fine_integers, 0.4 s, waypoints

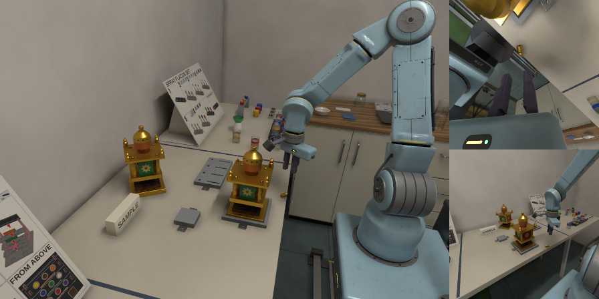R 354 -122 110, 4 7 -100, 85 -53 -1, 21. Base. Camera 347 724 590, 22 -86 -46, -96 -26 3
35378,-12208,11043,-27103,-14982,-1000,2095,0,0,0

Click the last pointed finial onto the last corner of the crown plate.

35841,-12014,2926,-25203,-11912,-3204,2095,3,14,0
